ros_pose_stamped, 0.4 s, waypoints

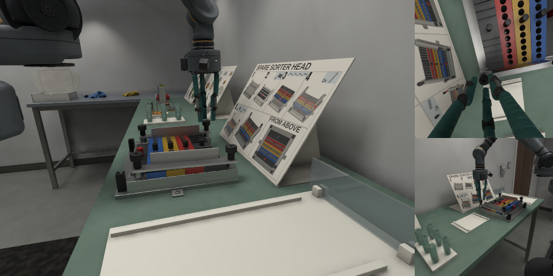R 611 6 105, 1 0 -100, -100 1 -1, 32. Base. Camera 136 -510 248, 65 70 -30, 73 -69 -2
pose: {position: {x: 0.6114, y: 0.0060, z: 0.1048}, orientation: {x: -0.704, y: 0.710, z: -0.006, w: 0.004}}
gripper: {position: 0.0318}
base: {forward: 0.0000, left: 0.0000, turn_left: 0.000}

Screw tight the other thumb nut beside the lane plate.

pose: {position: {x: 0.6122, y: 0.0057, z: 0.1028}, orientation: {x: -0.949, y: 0.314, z: -0.002, w: 0.001}}
base: {forward: 0.0001, left: 0.0001, turn_left: 0.000}
